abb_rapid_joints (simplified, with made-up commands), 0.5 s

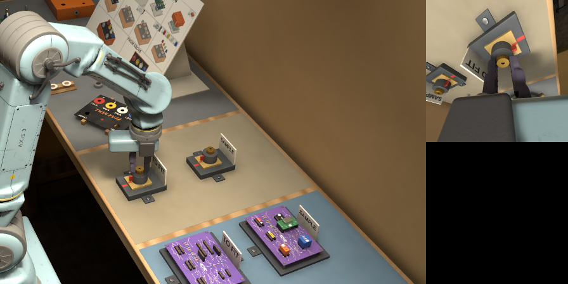R joints 12 9 25 125 -19 55 112, 411 68 61, 0 0 -100, -94 35 0, 18. Torso joints 440. Camera -133 -1016 1057, 44 67 -60, 87 -49 9
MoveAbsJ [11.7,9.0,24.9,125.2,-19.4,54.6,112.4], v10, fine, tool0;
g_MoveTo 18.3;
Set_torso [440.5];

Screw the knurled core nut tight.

MoveAbsJ [5.4,7.6,16.8,126.5,-17.3,54.1,161.8], v80, fine, tool0;
g_MoveTo 0.0;
